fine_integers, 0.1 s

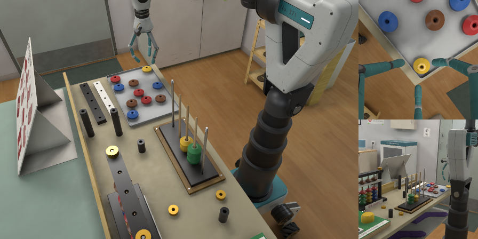R 292 -561 84, 0 0 -100, 41 -91 0, 62, tips 0 -37 199, 33 19 199, -32 19 199. Base. Camera 607 465 765, -30 -63 -71, -91 42 0
29180,-56083,8409,-30698,-6507,55,6218,0,-3728,19900,3266,1891,19935,-3250,1862,19893,0,0,0

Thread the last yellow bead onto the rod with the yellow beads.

29127,-57490,5953,-30660,-7040,21,6267,0,-3680,19878,3314,1905,19934,-3184,1815,19883,10,-17,1
